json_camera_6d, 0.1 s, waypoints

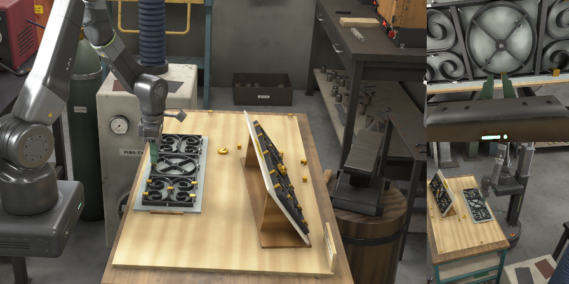R -181 47 1726, -2 90 44, -4 44 -90, 17. Base. Camera 858, 3 -90 -44
{"arm": {"position": [-0.181, 0.047, 1.726], "rotation": [0.999, 0.032, -0.029, -0.040, 0.439, -0.897], "gripper": 0.017}, "base": [0.000, 0.000, 0.000]}

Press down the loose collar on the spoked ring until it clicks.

{"arm": {"position": [-0.181, 0.042, 1.724], "rotation": [0.999, 0.036, -0.027, -0.041, 0.445, -0.895], "gripper": 0.017}, "base": [0.000, 0.000, 0.000]}
